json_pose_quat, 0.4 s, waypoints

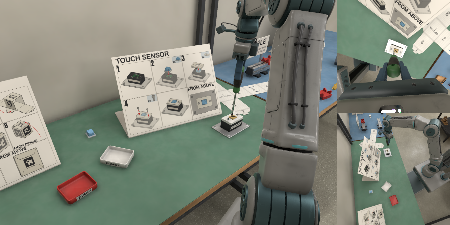R 359 -476 236, -1 1 -100, 22 -98 -2, 31. Base. Camera 29 374 636, 50 -67 -54, -79 -61 2
{"arm": {"position": [0.359, -0.476, 0.236], "rotation": [0.008, -0.994, -0.108, 0.004], "gripper": 0.031}, "base": [0.000, 0.000, 0.000]}

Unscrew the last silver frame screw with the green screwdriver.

{"arm": {"position": [0.354, -0.486, 0.237], "rotation": [0.008, -0.943, 0.332, 0.004], "gripper": 0.026}}
